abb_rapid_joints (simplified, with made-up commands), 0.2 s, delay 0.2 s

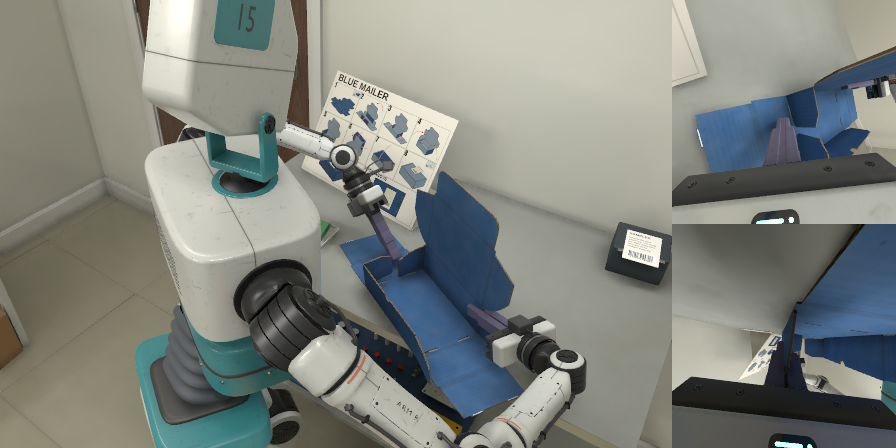R joints 41 39 -49 71 127 -68 90, 508 -88 51, 0 95 -31, -100 0 0, 3. L joints 61 66 -81 108 105 -41 25, 456 160 31, 20 -67 -72, -9 -74 66, 0. Torso joints 314. Base. Camera -132 -753 951, 34 72 -61, 91 -42 1
T_ROB_R: MoveAbsJ [41.0,38.9,-48.7,71.4,127.4,-67.9,89.9], v10, fine, tool0;
T_ROB_R: g_MoveTo 2.7;
T_ROB_L: MoveAbsJ [61.2,65.9,-81.5,107.8,105.2,-41.4,25.0], v10, fine, tool0;
T_ROB_L: g_MoveTo 0.0;
Set_torso [313.8];
Set_base [0.0,0.0,0.0];

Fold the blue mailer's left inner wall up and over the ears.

T_ROB_R: MoveAbsJ [39.7,38.6,-47.1,70.4,129.7,-69.4,88.0], v40, fine, tool0;
T_ROB_R: g_MoveTo 3.7;
T_ROB_L: MoveAbsJ [55.0,70.3,-71.2,85.3,131.7,-69.6,-3.0], v500, fine, tool0;
